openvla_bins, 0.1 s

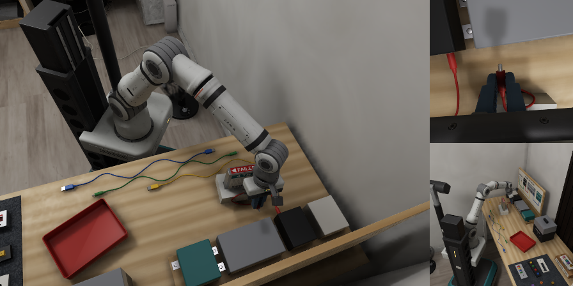R 134 190 898, -6 70 71, -95 18 -26, 11. Base. Camera 940, 9 -54 -84

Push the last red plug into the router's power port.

128 135 134 125 130 124 0 128 128 128
